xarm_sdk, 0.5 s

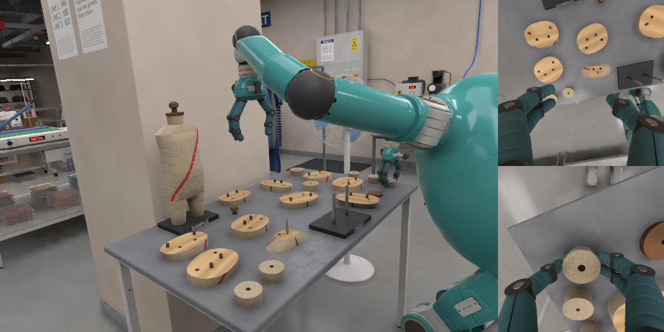R 444 -207 750, 0 0 -100, 0 100 0, 49, tips 0 -34 146, 12 31 147, -12 33 147. L 345 521 1064, 0 0 -100, 0 -100 0, 77, tips 0 47 146, 12 -46 147, -12 -46 147. Base. Camera -414 991 1195, 84 -49 -24, -52 -85 -7
right.set_servo_cartesian([443.9, -206.6, 749.8, -179.9, -0.1, 179.9])
right.set_gripper_position(330)
right.move_thumb(0.0, -33.9, 146.0)
right.move_index(11.5, 30.8, 146.7)
right.move_middle(-11.5, 33.4, 147.1)
left.set_servo_cartesian([345.4, 521.2, 1063.8, 180.0, -0.1, -0.1])
left.set_gripper_position(516)
left.move_thumb(0.0, 47.3, 145.8)
left.move_index(11.5, -46.3, 146.6)
left.move_middle(-11.5, -46.3, 146.6)
base.move(0.0, 0.0, 0.0)

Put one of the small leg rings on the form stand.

right.set_servo_cartesian([443.4, -205.3, 754.8, -179.9, -0.1, 179.9])
right.set_gripper_position(206)
right.move_thumb(0.0, -14.9, 140.9)
right.move_index(11.5, 18.8, 143.6)
right.move_middle(-11.5, 19.1, 143.9)
left.set_gripper_position(518)
left.move_thumb(0.0, 48.1, 146.1)
left.move_index(11.5, -47.0, 146.9)
left.move_middle(-11.5, -47.0, 146.9)
